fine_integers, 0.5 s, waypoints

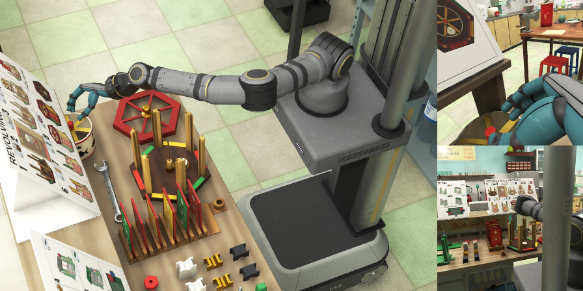R 711 -164 131, 72 29 -63, 37 -93 0, 28, tips 12 19 105, 18 60 105, 3 60 106. Base. Camera 826 1087 1507, -24 -57 -78, -93 37 1
71063,-16431,13094,-26513,-5027,-12636,2781,1228,1920,10465,1804,5971,10537,294,5951,10552,0,0,0

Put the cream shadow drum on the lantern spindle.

73034,-15646,10335,-26516,-5035,-12636,2796,1237,1900,10467,1802,5976,10535,295,5957,10548,25,22,5
